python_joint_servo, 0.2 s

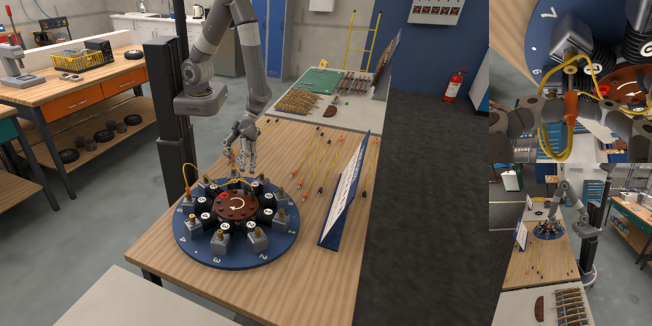R joints 19 27 -12 135 -67 40 49, 288 -317 994, -32 -46 -83, 79 -61 4, 8, tips 0 -16 157, 30 96 176, 0 15 160, -30 95 176. Torso joints 869. Base. Camera 525 -1292 1644, -16 82 -56, 98 18 0
arm.servo_j([0.339, 0.471, -0.216, 2.361, -1.169, 0.705, 0.858])
arm.gripper.move(0.008)
arm.move_thumb(0.000, -0.016, 0.157)
arm.move_index(0.030, 0.096, 0.176)
arm.move_middle(0.000, 0.015, 0.160)
arm.move_ring(-0.030, 0.095, 0.176)
torso.move(0.869)
base.move(0.000, 0.000, 0.000)

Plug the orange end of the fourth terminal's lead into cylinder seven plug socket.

arm.servo_j([0.331, 0.486, -0.224, 2.366, -1.186, 0.682, 0.898])
arm.gripper.move(0.000)
arm.move_thumb(0.000, 0.007, 0.142)
arm.move_middle(0.000, -0.023, 0.131)
arm.move_ring(-0.030, 0.096, 0.176)
